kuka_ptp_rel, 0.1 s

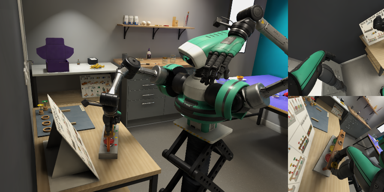R joints 117 11 -121 67 -65 112 -8, 512 -133 142, 0 0 -100, -59 -80 0, 18, tips 14 28 124, 24 61 125, 6 62 125, -10 41 58, -21 40 53. L joints 19 125 34 101 122 -88 28, 370 305 485, 0 0 -100, -100 0 0, 96, tips 15 12 123, 21 -106 124, 4 -106 125, -13 -107 122, -28 -104 102. Torso joints 255. Base. Camera 1003 724 656, -60 -74 -32, -79 61 5

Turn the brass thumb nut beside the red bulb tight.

R: PTP_REL {A1 -0.43, A2 -0.27, A3 -1.14, A4 -4.13, A5 6.45, A6 0.24, A7 8.66}
R: GRIP(3.1)
L: PTP_REL {A1 0.03, A2 0.19, A3 0.17, A4 -0.36, A5 0.16, A6 -0.18, A7 -0.14}
SET_torso({t1 -1.8})
